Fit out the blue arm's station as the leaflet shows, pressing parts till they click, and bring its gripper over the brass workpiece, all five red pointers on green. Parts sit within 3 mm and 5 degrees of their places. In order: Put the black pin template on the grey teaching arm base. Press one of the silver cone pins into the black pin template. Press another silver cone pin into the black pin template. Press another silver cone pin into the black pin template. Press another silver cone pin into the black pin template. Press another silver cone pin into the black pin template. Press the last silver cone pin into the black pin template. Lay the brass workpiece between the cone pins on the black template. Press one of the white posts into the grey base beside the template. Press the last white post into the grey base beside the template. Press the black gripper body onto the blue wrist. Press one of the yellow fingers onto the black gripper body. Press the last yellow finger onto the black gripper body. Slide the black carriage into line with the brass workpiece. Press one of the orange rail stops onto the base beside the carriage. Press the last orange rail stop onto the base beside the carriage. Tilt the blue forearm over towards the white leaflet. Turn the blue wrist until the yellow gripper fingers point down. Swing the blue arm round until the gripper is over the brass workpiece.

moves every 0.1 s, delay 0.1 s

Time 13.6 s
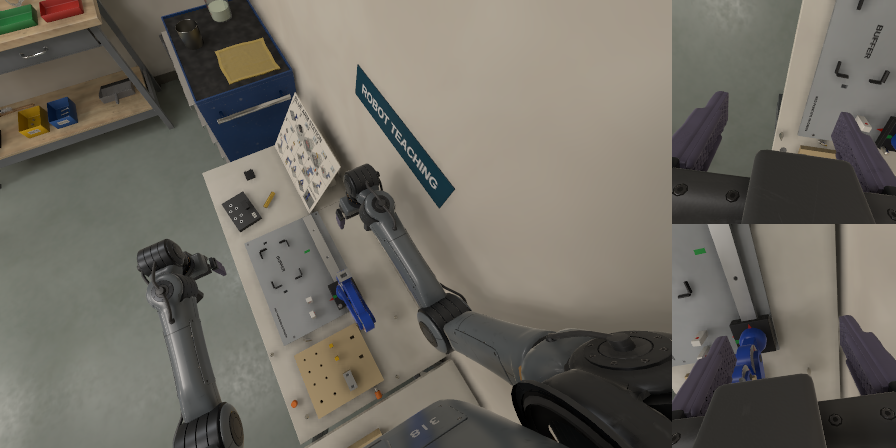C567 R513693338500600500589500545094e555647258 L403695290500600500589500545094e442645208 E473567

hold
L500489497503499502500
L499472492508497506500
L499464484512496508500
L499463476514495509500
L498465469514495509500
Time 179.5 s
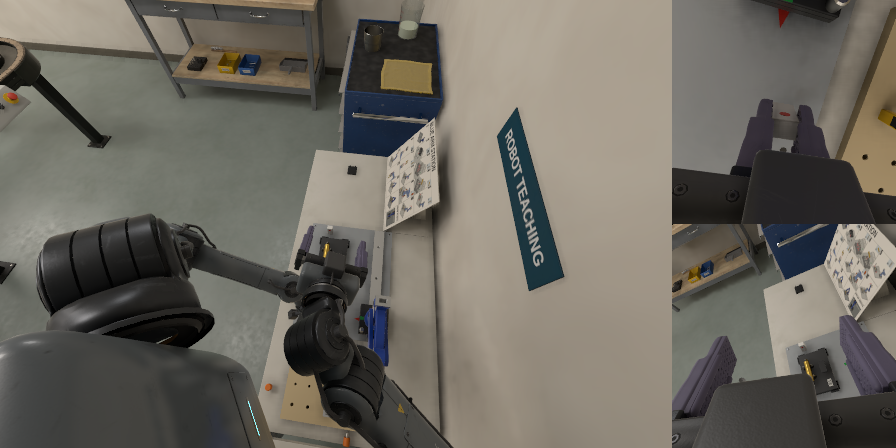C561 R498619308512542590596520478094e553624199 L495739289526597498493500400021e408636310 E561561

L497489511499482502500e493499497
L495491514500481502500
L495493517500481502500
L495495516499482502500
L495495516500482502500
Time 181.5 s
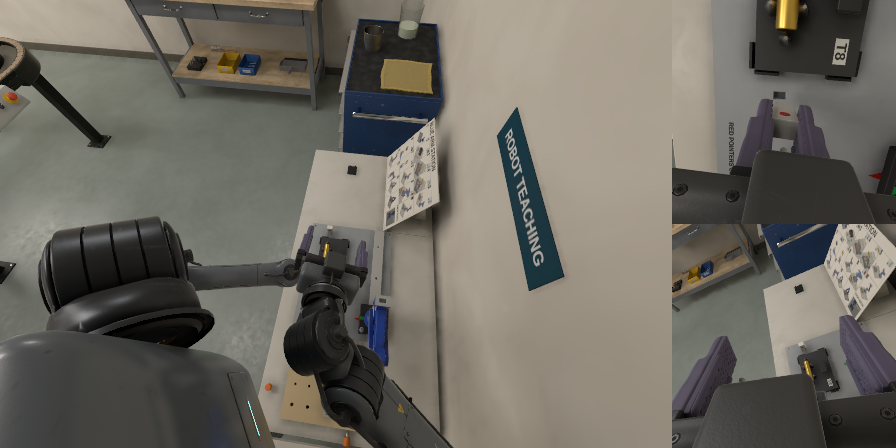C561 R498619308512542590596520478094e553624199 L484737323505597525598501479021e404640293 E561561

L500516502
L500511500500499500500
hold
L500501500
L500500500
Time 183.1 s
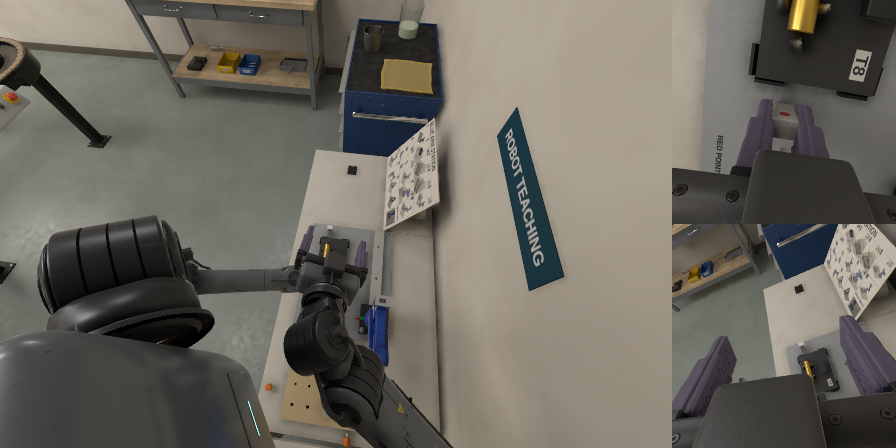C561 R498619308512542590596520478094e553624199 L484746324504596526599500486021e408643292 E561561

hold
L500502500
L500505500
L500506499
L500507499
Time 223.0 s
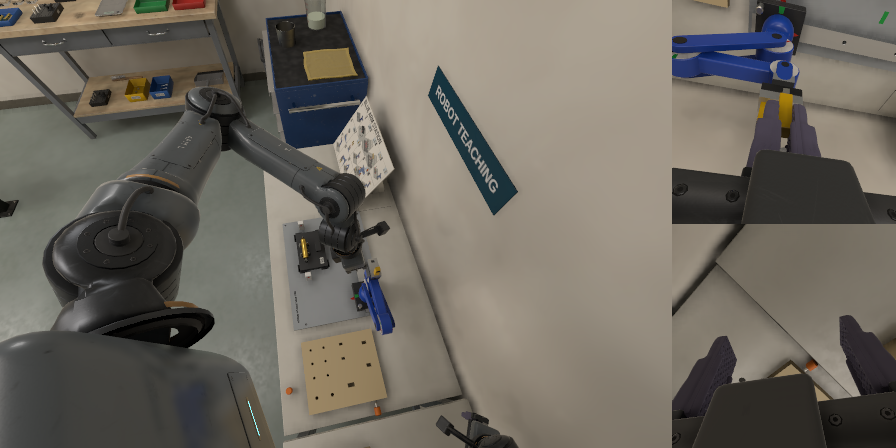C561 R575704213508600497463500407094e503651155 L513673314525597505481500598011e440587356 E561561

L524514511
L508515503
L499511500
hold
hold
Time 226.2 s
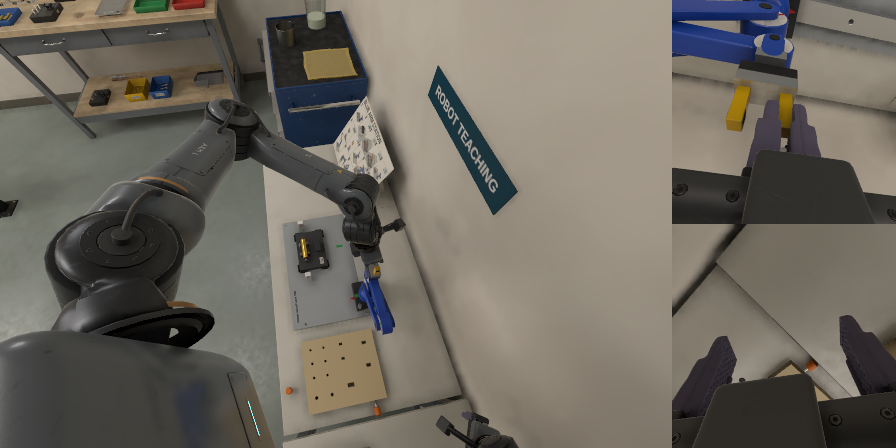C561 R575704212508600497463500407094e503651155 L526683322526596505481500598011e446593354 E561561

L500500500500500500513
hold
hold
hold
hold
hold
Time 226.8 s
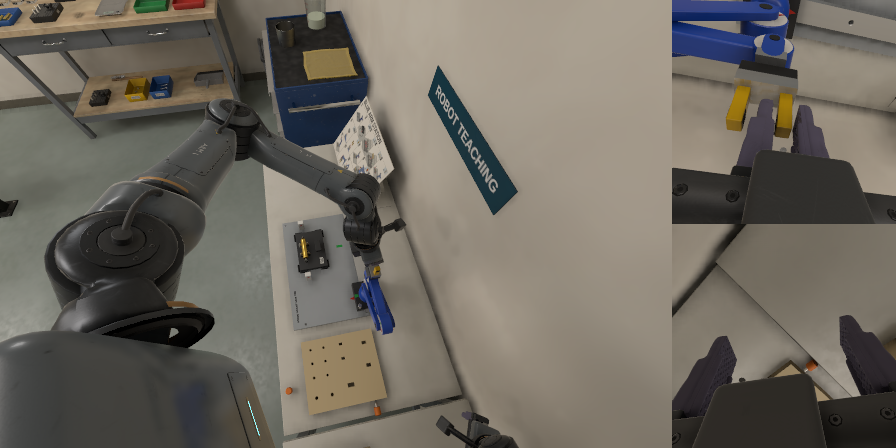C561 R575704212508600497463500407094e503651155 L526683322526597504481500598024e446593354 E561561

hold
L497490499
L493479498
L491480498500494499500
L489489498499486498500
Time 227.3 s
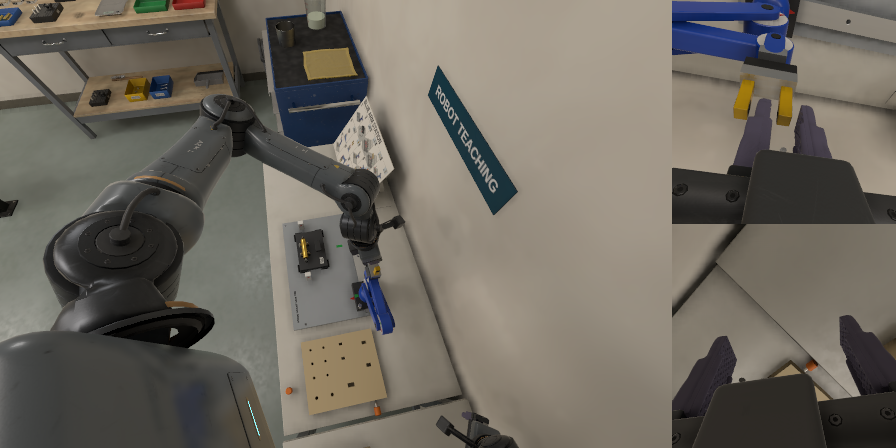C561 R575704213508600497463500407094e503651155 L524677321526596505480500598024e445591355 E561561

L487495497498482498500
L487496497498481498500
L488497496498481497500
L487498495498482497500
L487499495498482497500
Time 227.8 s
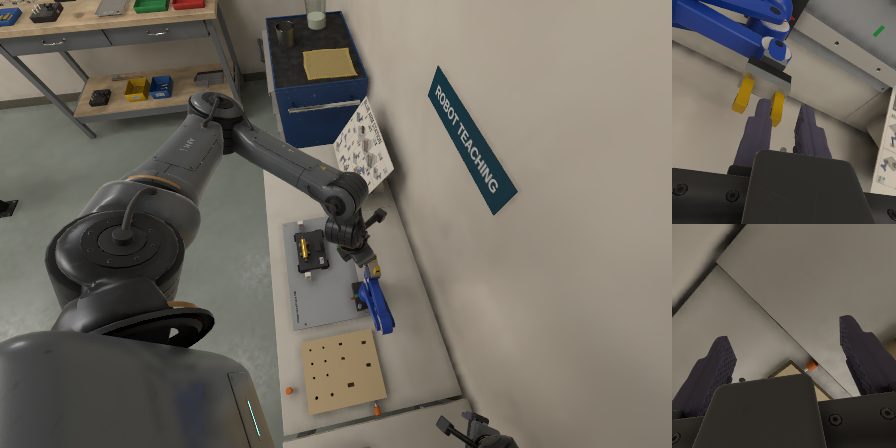C561 R575704213508600497463500407094e503651155 L517675320528595511448506585024e440590355 E561561

L488499495498482496500
L488501494497482496500
L489503493497482496500
L490505493498482496500
L491506491498482496500
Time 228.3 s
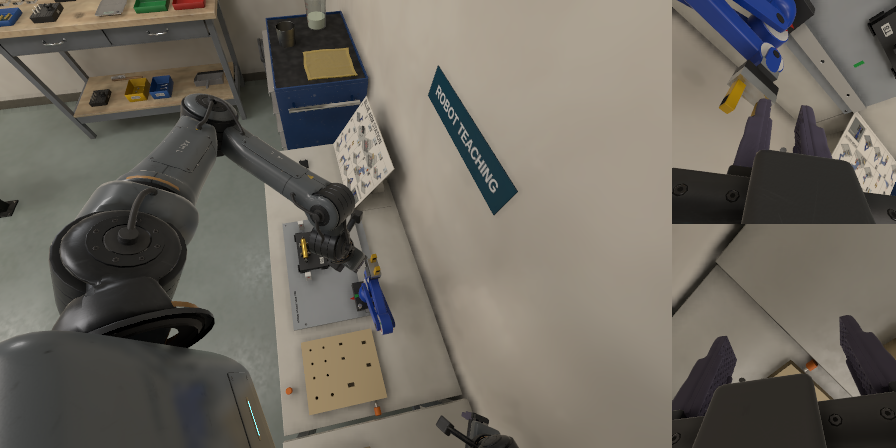C561 R575704213508600497463500407094e503651155 L511675316530594516423514562024e436591355 E561561

L493507491497482495500
L494508491497482495500
L495510492497482495500
L497510492497482495500e506509497
L498511492497483495500e507510497
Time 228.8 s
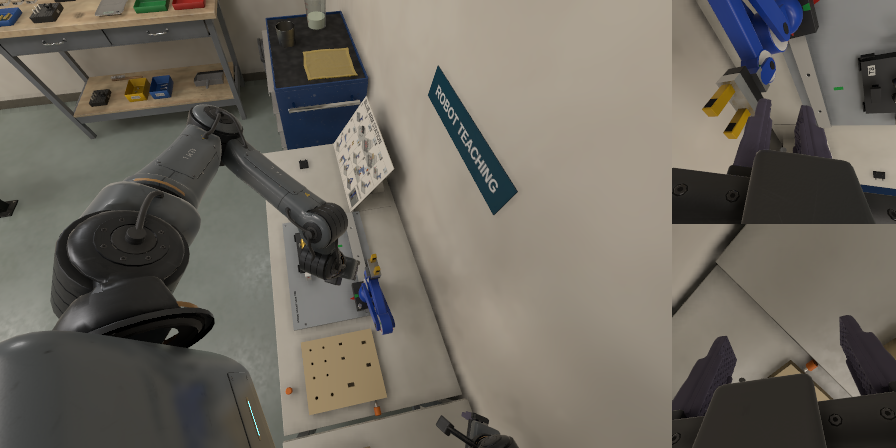C561 R575704212508600497463500407094e503651155 L507680312532592522408524531024e436596353 E561561

L499511492497483494500
L499511492497482494500
L499511493497483494500
L501511493497483493500
L500512494497483493500
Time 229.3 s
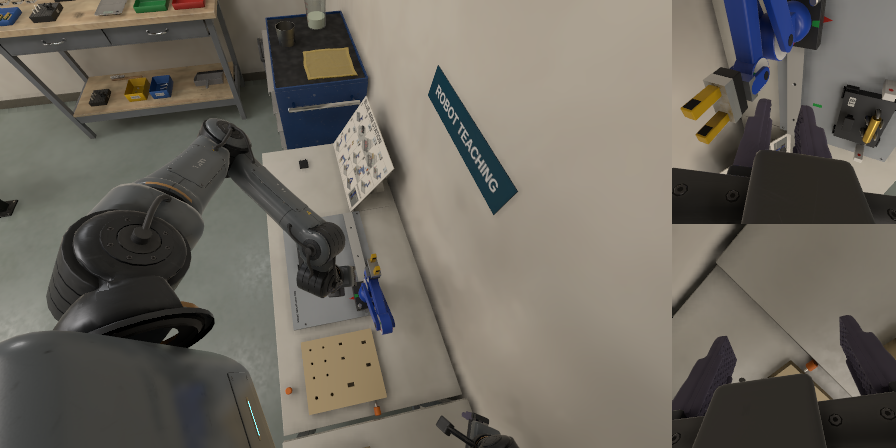C561 R575704212508600497463500407094e504651155 L507685308534590528407536498024e439602351 E561561

L501512493497483493500
L501512493497483493500
L502511494496483493500
L502511494496484492500
L503511494497484492500e518496502
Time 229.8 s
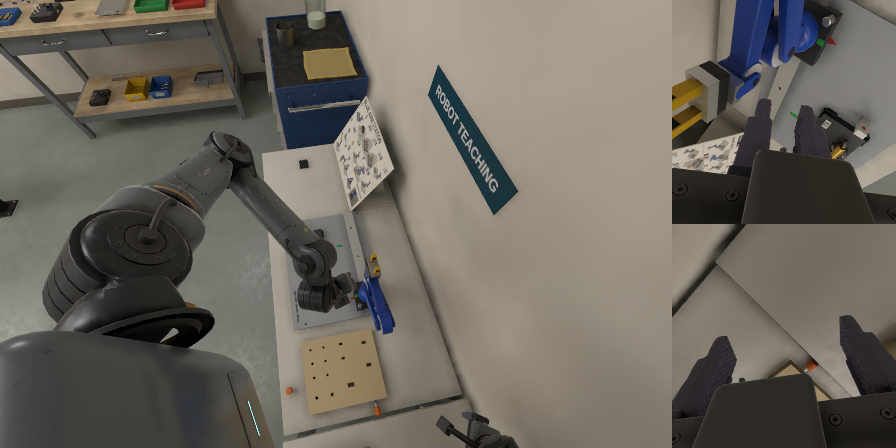C561 R575704212508600497463500407094e504651155 L507692304536587534418547466024e439607348 E561561

L503511495497484492500
L503512494496484492500
L503512496496483492500
L502512495496484491500
L503512494496484491500
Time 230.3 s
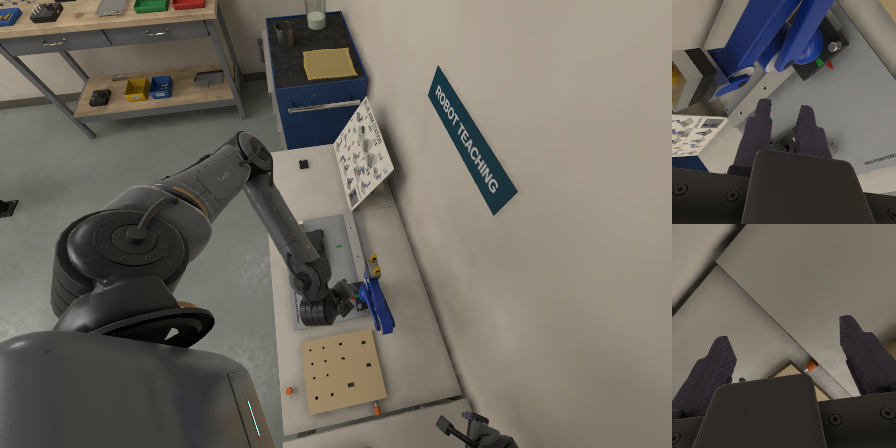C561 R575704212508600497463500407094e504651155 L508699301537584540441554440024e449607347 E561561

L504512496496484491500
L501514494495484491500
L503512495496485490500
L503512496496485491500
L503512496496485491500
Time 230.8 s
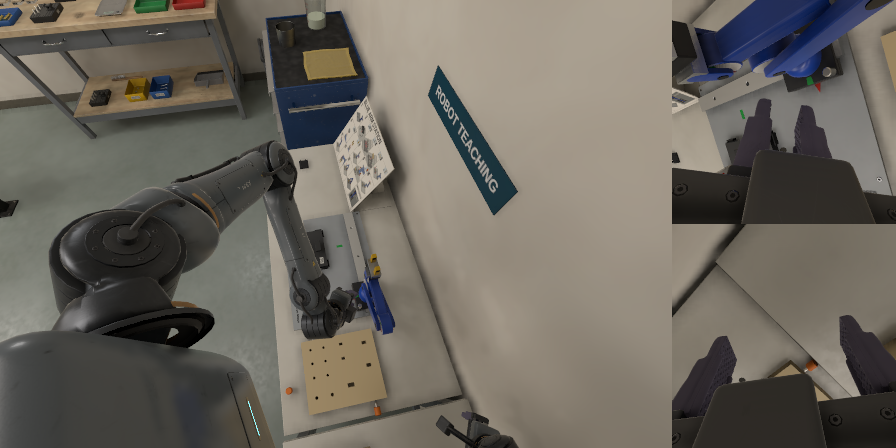C561 R575704212508600497463500407094e503651155 L510706298540580545472557423024e462609344 E561561

L501513496496485490500
L503513496496485490500
L504513497495485490500
L502513496495485490500
L502513496496485489500
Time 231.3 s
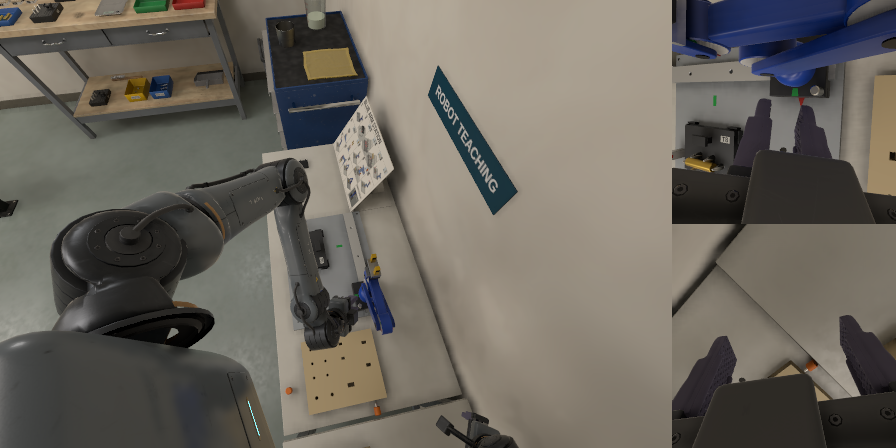C561 R575704212508600497463500407094e504651155 L512713297540577550507552415024e469615338 E561561

L503513496496485489500
L503513497495486489500
L502513498495486489500
L502513498495486489500
L502513497495486488500
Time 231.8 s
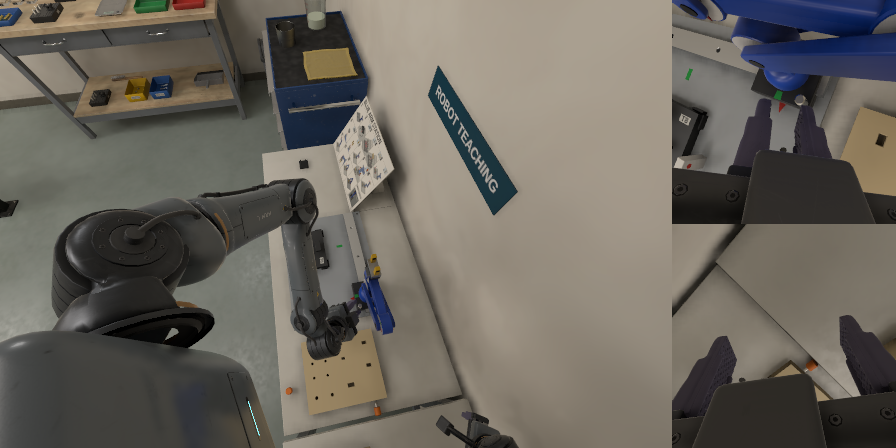C561 R575704213508600497463500407094e503651155 L513720295541573555541539418024e473621330 E561561

L501513498496487488500
L502513499496487488500
L501513498495487488500
L501513498495487488500
L501514499495487488500
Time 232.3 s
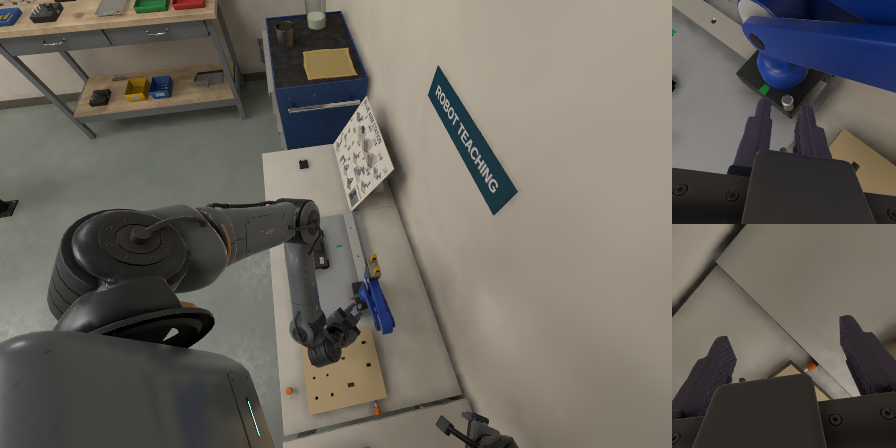C561 R575704212508600497463500407094e503651155 L514728294543568560568520429024e475628322 E561561

L501513500495487487500
L500513500495487488500
L500509499497492492500
L500503500499497497500
hold
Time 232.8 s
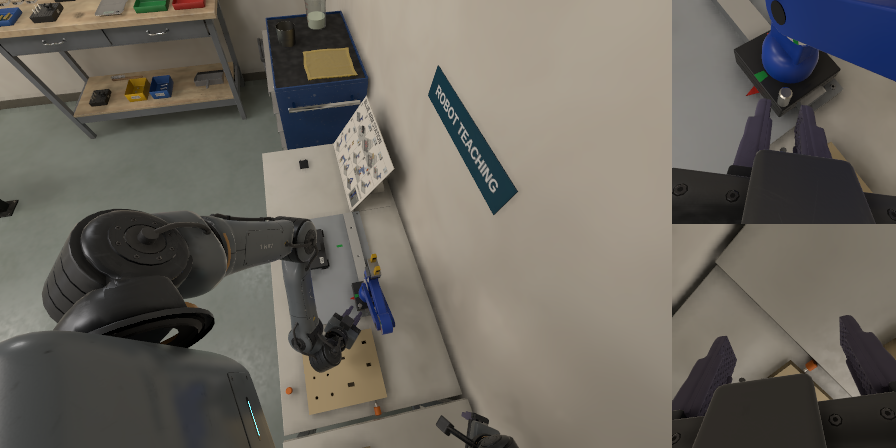C561 R575704212508600497463500407094e504651155 L514734294543564563583500444024e473634314 E561561

hold
L507510509
L513519517
L511519519
L508513513e496503499
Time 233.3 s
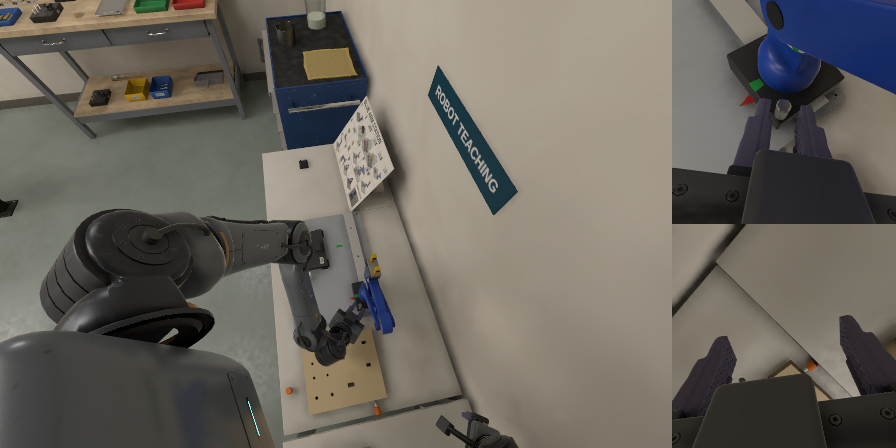C561 R575704213508600497463500407094e503651155 L518739299543564564583500444024e470636314 E561561

L504507507
hold
hold
L500500499
hold
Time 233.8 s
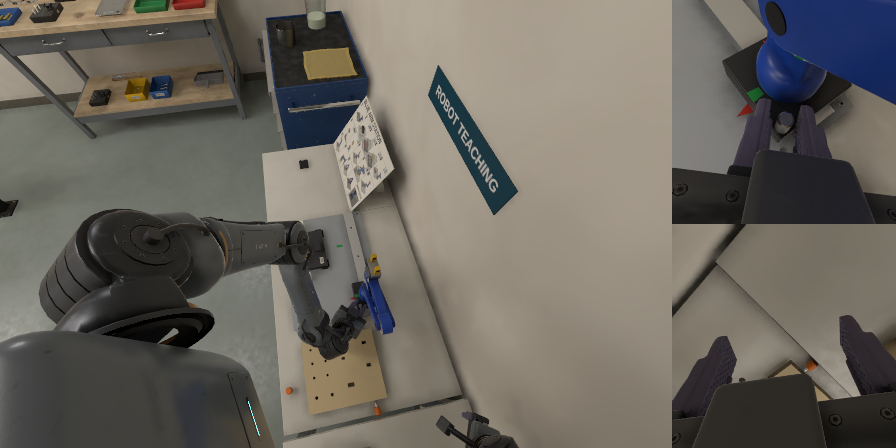C561 R575704212508600497463500407094e504651155 L519741301543564563583500444024e468637313 E561561

hold
hold
L500500499
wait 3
L500500500500500500476
hold
hold
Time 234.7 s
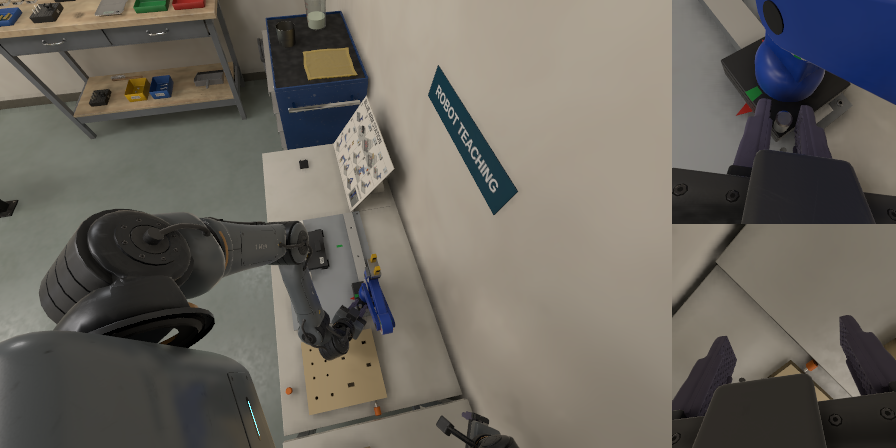C561 R575704212508600497463500407094e503651155 L520741301543564563583500444024e468637313 E561561

hold
hold
hold
L499500507
L497500521
L494500533
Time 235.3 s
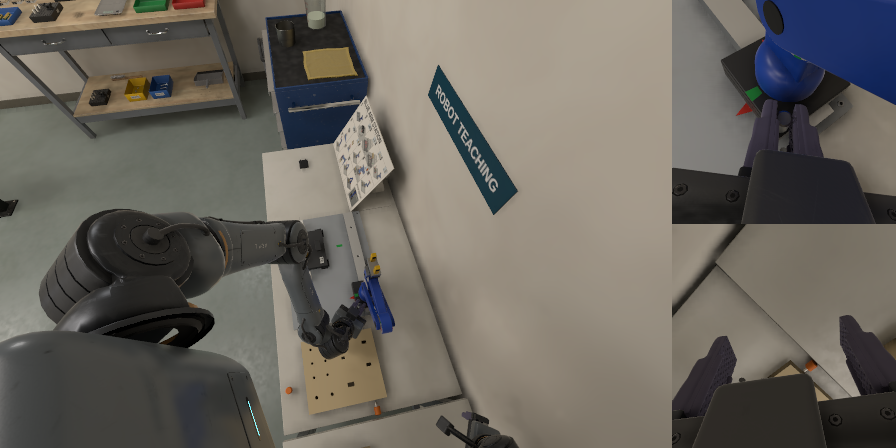C561 R575704212508600497463500407094e503651155 L519741303543565563583500444014e468637314 E561561

L493500539
L493500538
L494500536
L494500536e492491515
L493500537e493490515
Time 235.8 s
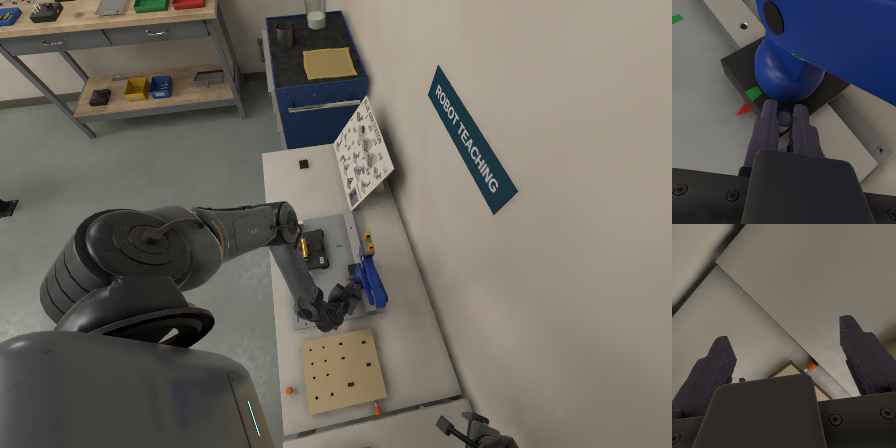C561 R575704212508600497463500407094e503651155 L516741321543565563582500443014e462633323 E561561

L493500537
L493500537
L494500536
L494500536
L494500535e494493509
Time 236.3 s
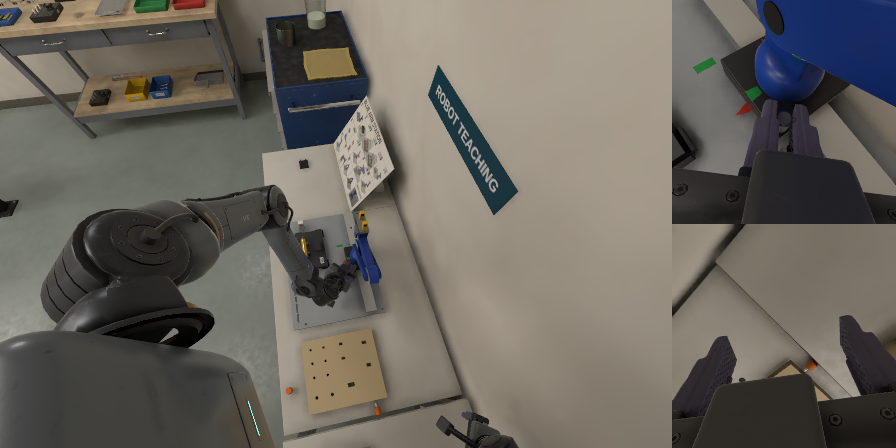C561 R575704212508600497463500407094e503651155 L512741339543565563582500443014e457628330 E561561

L494500535e495493508
L495500531e495495506
L496500525e496497504
L497500516e498498502
L499500509
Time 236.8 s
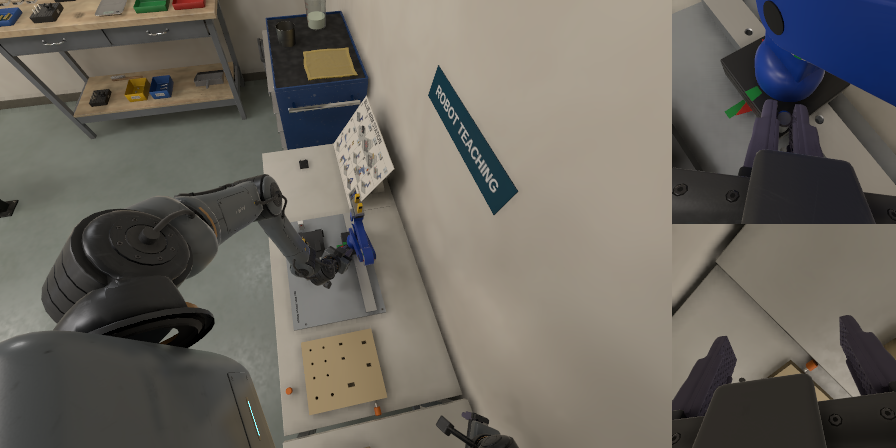C561 R575704212508600497463500407094e503651155 L510741354543565563583500443014e453624335 E561561

L500500503
hold
hold
L500500501501500499518
hold
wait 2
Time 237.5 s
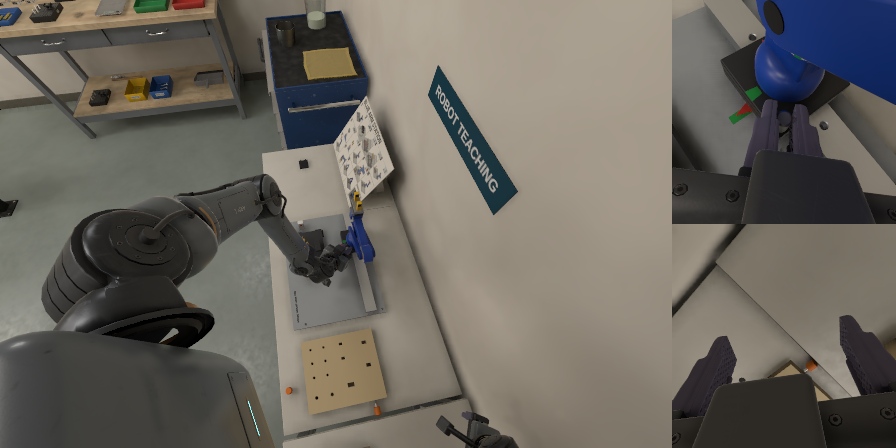C561 R575704212508600497463500407094e503651155 L509741356543565563582500443014e453624335 E561561

hold
hold
L499497497
L495493493
L492490490
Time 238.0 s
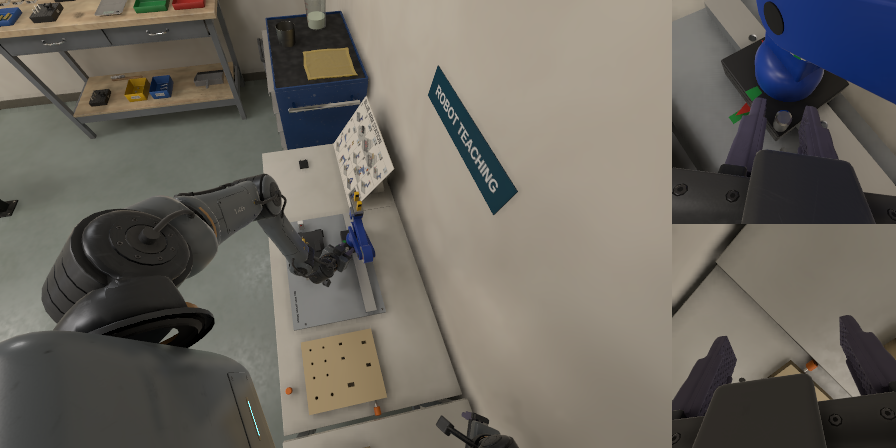C561 R575704212508600497463500407094e503651155 L509740355544564563583500444032e453624335 E561561

L492489488
L496484484
L502478475
L506474468e500494505
L507472466e502496503
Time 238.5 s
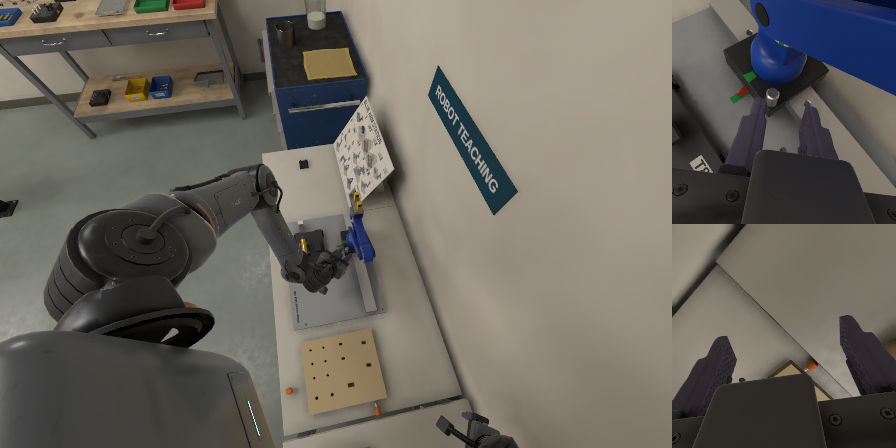C561 R575704213508600497463500407094e503651155 L507731345544564563582500443032e451620339 E561561

L505478475e503498501
L502490489
hold
hold
L501500499
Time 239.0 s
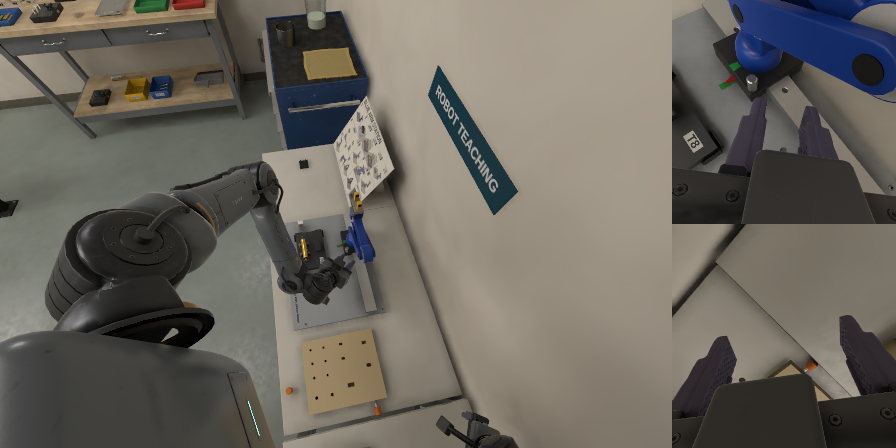C561 R575704212508600497463500407094e503651155 L508724336543564563583500444032e452619339 E561561

hold
L501502496499501501500
L501505490498503501500
L501509482497505501500e496507495
L501512473496507502500e493512491
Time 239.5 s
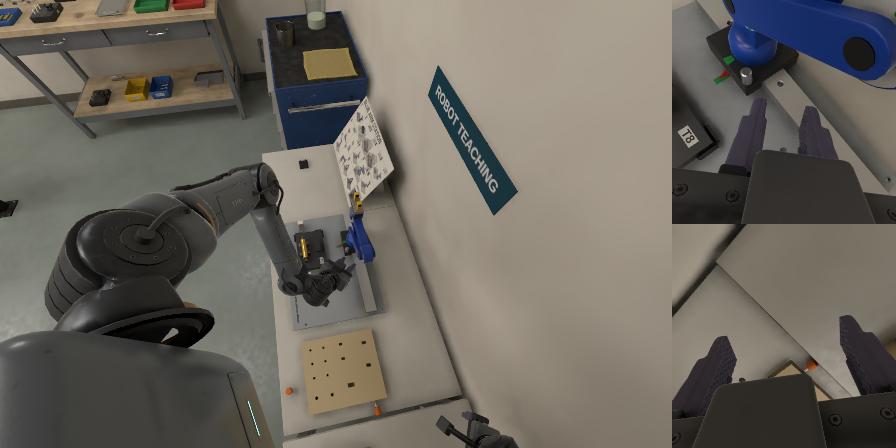C561 R575704213508600497463500407094e503651155 L509725333545566561581499441032e452620339 E561561

L501514466495508502500e493513489
L502515460494510502500e492515487
L501516453493512502500e489517485
L499517447493513502500e487519483
L498516443492513501500e485520480
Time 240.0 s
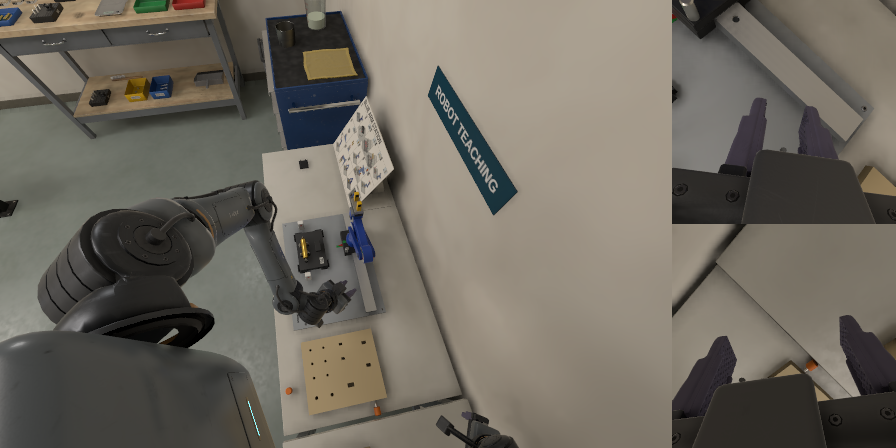C561 R575704213508600497463500407094e503651155 L509734311552573544569495428032e447627333 E561561

L498513439492514500500e482520477
L496510438492514498500e478519474
L494508438492514497500e476518472
L492505439493513497500e474517470
L491501441494512496500e472516468
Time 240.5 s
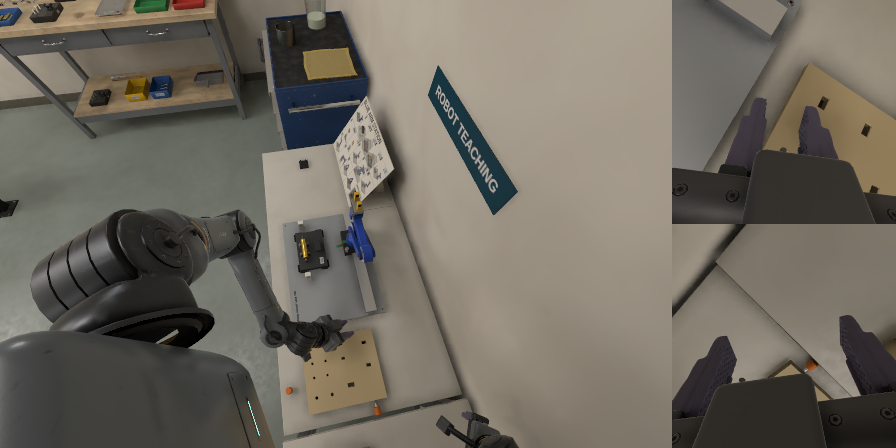C561 R575704212508600497463500407094e503651155 L507740278561577519548483414032e437638319 E561561

L489499444496511494500e469513467
L487497450497510493500e468510466
L486494456498508493500e466506466
L484493462500507493500e465502465
L481493468502506494500e466499465
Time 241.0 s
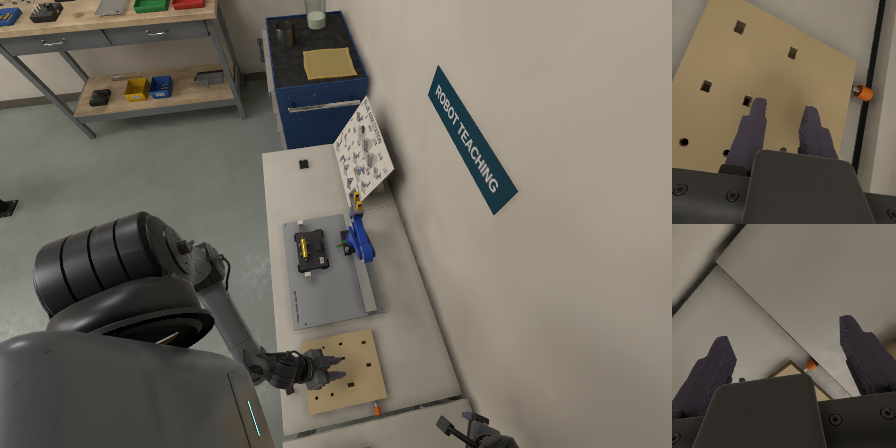C561 R575704213508600497463500407094e503651155 L501738250571570502529473408032e420644301 E561561

L479492474503504494500e467495466
L477492481505503494500e468493467
L475493486506502495500e469490468
L474494490507501496500e471488470
L473494493508500497500e474487473
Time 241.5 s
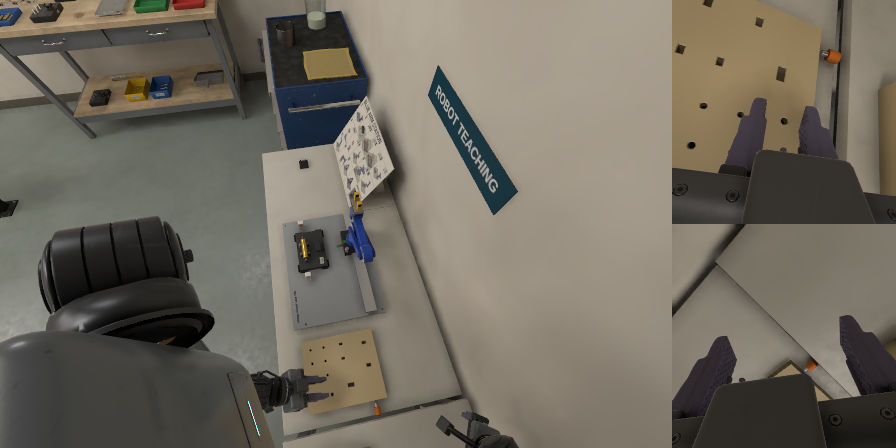C561 R575704212508600497463500407094e503651155 L488734238578563503520479404032e402641283 E561561

L473494496508500498500e476486475
L473495498508500499500e478485478
L475496499507500499500e482486480
L477496500507500500500e485487484
L480496500506500500500e488489486
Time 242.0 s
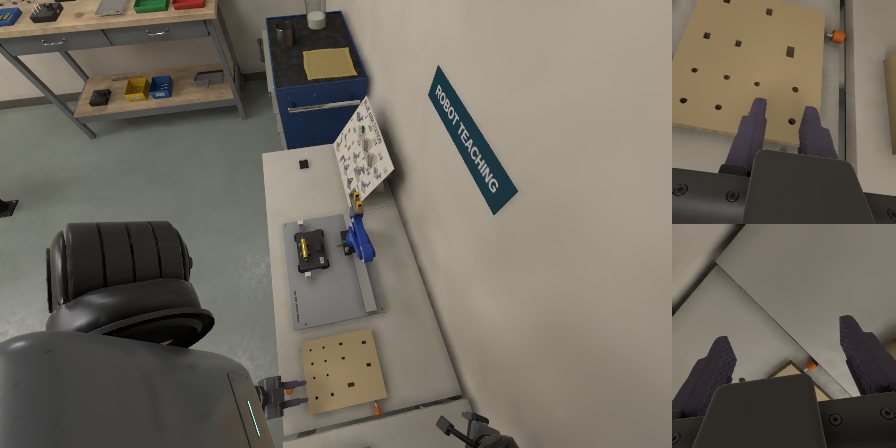C561 R575704212508600497463500407094e503651155 L474731237580559511519493402032e389634270 E561561

L484497501505500500500e490491489
L489498501504500500500e493493492
L494498501e496496495
L498499500
hold
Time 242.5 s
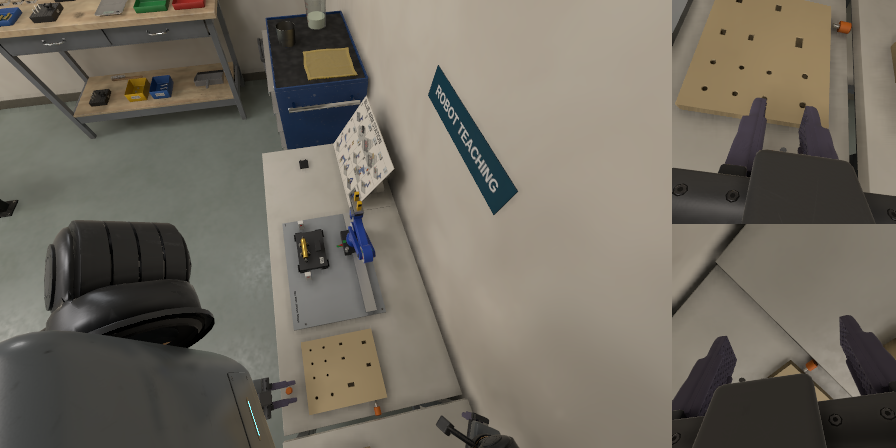C561 R575704212508600497463500407094e503651155 L467730237580559515519500402032e384629265 E561561

hold
L485513497
L470525495500500501500
L465529494
L469526494
L481516496
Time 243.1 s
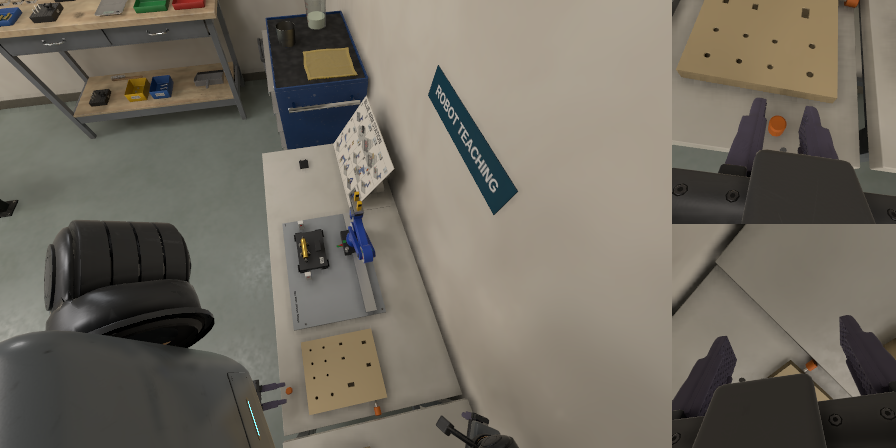C561 R575704212508600497463500407094e504651155 L457738235579559515519500402032e387630260 E561561

hold
hold
hold
L513509503
L524517505
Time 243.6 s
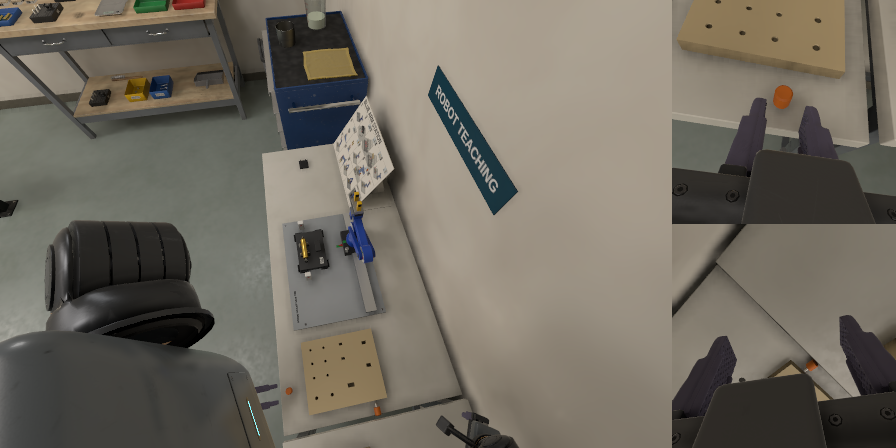C561 R575704213508600497463500407094e504651155 L452742234579559515519500402032e389631256 E561561

L526517505
L517512503500500500500
L507506502
L502502501
hold
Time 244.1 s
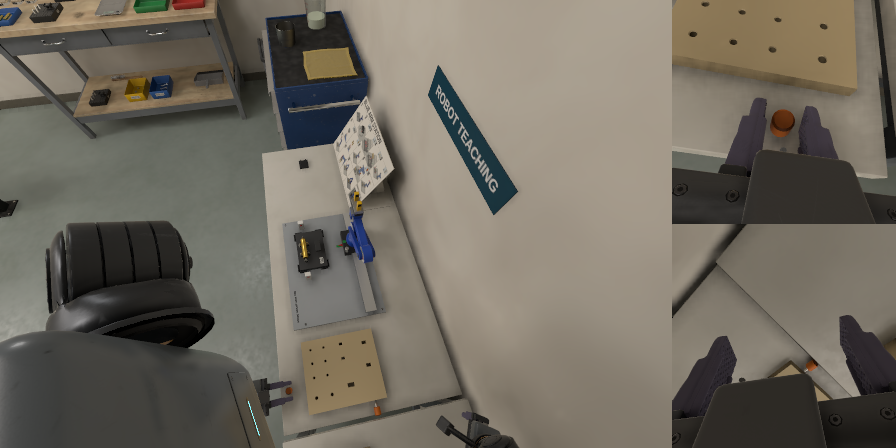C561 R575704212508600497463500407094e504651155 L462749237579559515519500402032e397637255 E561561

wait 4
L499500500
hold
hold
hold
L500500500500500500468
hold
hold
hold
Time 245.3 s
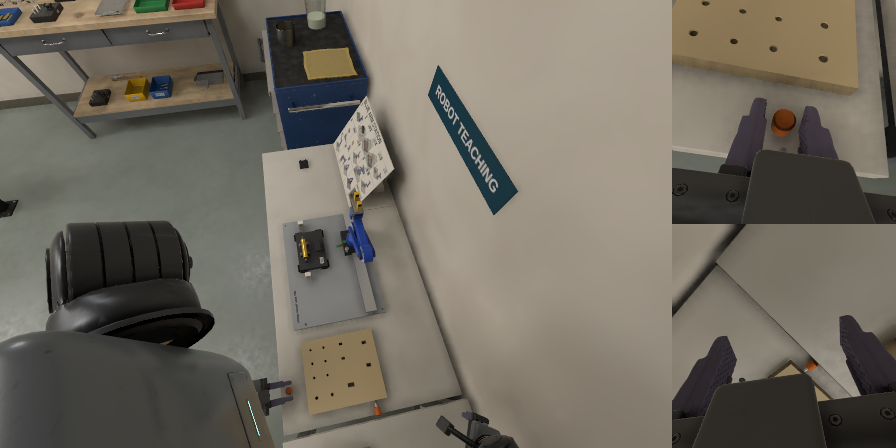C561 R575704212508600497463500407094e503651155 L461749237579559515519500402032e397637255 E561561

hold
hold
L500495500
L500486500
L499475506500497501500
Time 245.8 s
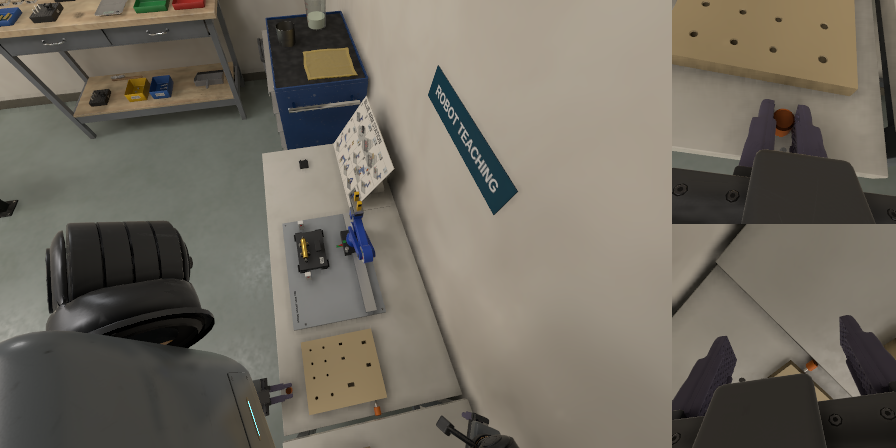C561 R575704212508600497463500407094e503651155 L461749237579559515519500402018e396636255 E561561

L497465517500492502500
L498465531499489502500
L500475543499488501500e480485521
L507485550499488501500
L514493551499488502500
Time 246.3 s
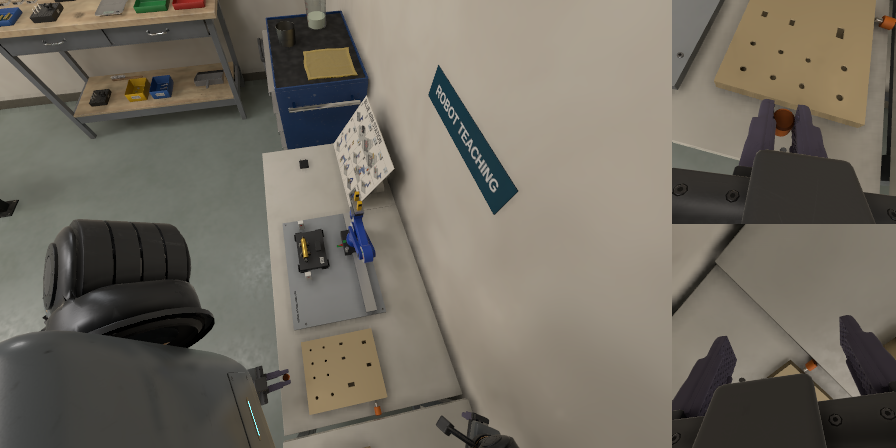C561 R575704212508600497463500407094e504651155 L461733249574562525533500406019e383627264 E561561

L519499550500487502500
L523502548500487501500
L525503546499487501500
L527503545499487501500
L528503545500488501500
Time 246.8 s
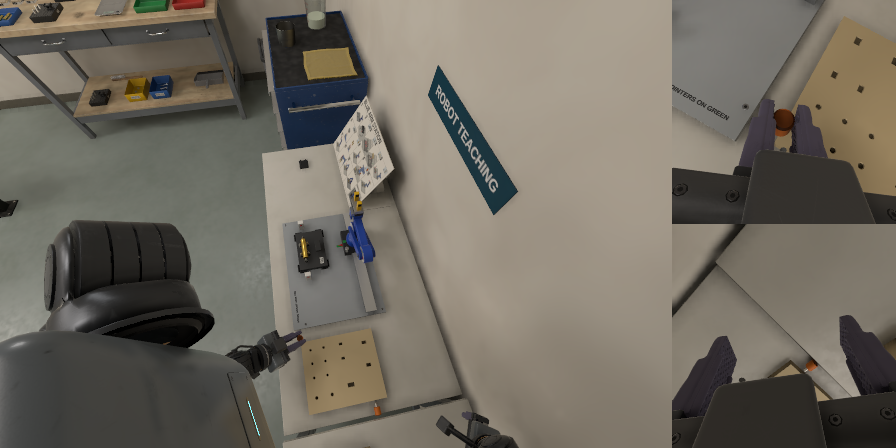C561 R575704212508600497463500407094e503651155 L471732276565564541554499416019e384630269 E561561

L529503545501488501500
L529503544500487501500
L529503543500487501500
L529502543501487500500e529518503
L529502544501487500500
